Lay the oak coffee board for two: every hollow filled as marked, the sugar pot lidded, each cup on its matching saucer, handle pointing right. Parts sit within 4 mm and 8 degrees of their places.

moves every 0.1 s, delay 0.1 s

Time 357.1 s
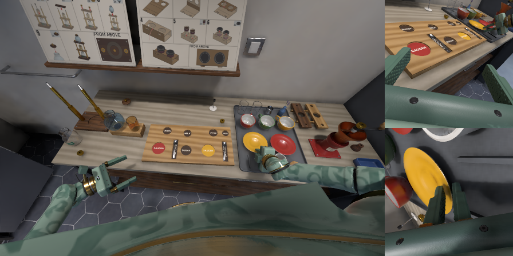C555 R587675337504572569495569428013e621581269 L436652306581520556558488420110e403604215

hold
R500500500500500500487
hold
R500500499
hold
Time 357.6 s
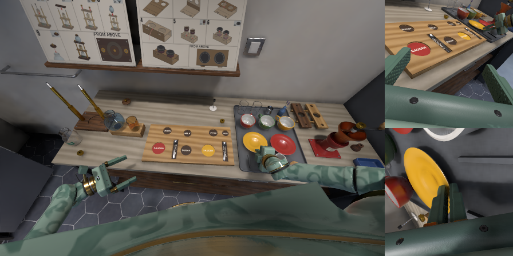C555 R587675338504572569495570428005e620581269 L436652306581520556558489420110e403604215

hold
hold
R499492499
R496481499
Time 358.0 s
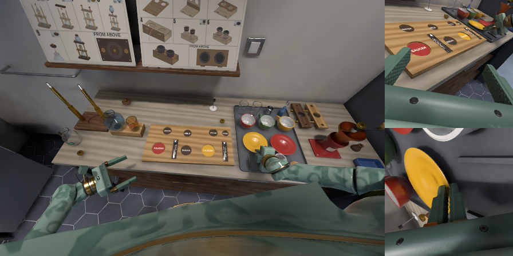C555 R587675337504572570495570429005e620581268 L436652306581520556558488420110e403604215

R484468500500497500500
R468461500500494500500
R449464498501488500500
R436473493502482500500e494504509
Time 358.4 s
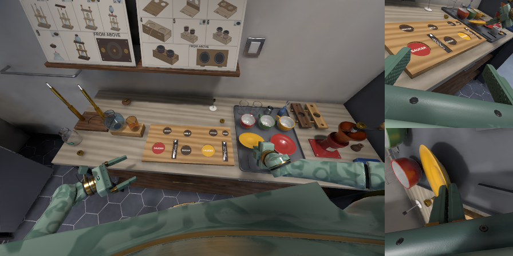C555 R578661337501572570500570428002e624576269 L436652306581520556558489420110e403604215

R430485488503478501500e488512510
R431492485503477501500e484516509
R435500484503478501500e481519508
R445505487503482501500e480519508
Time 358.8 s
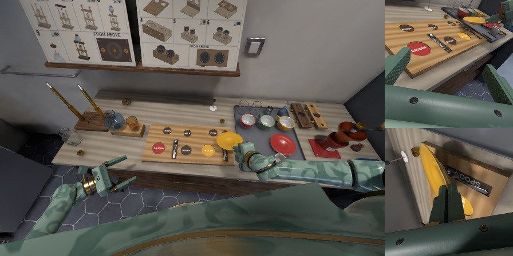C555 R546657331476569568523572435002e618582274 L436652306581520556558489420110e403604215

R461507491502488501500
R476505495501493501500
R490503497
hold
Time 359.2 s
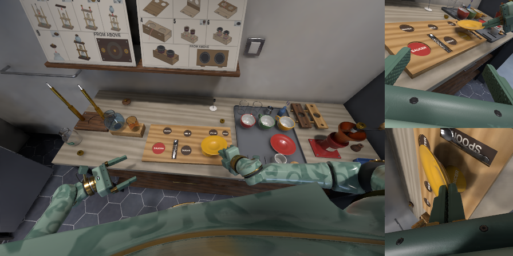C555 R535659328467568566530573439002e613586275 L436652306581520556558488420110e404604215

hold
R500499500
R499499500
R496501500
R492504499
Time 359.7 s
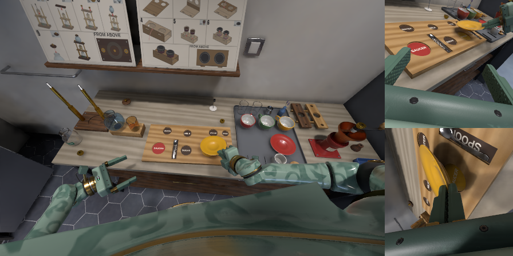C555 R534659328468568566530573439002e612587276 L436652306581520556558488420110e403604215

R489510498
R488515498
R492514499
R497511499
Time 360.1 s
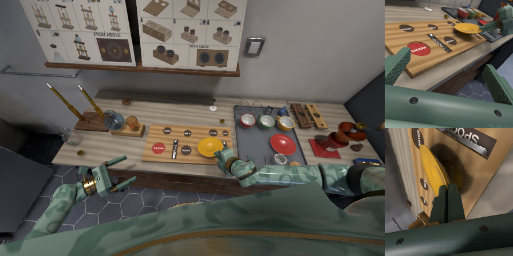C555 R530664328468568566530573439002e608591275 L436652306581520556558488420110e403604215

R500509499
R501508498
R501509498
R501510499
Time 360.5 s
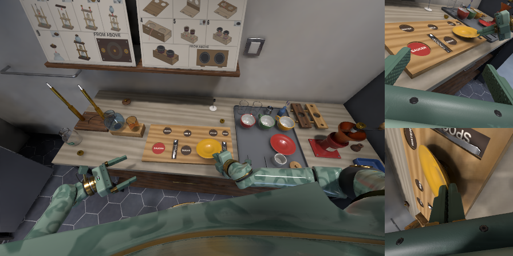C555 R530668328467567566530574440002e606593275 L436652306581520556558489420110e403604215

R500509500
R500507500
hold
hold
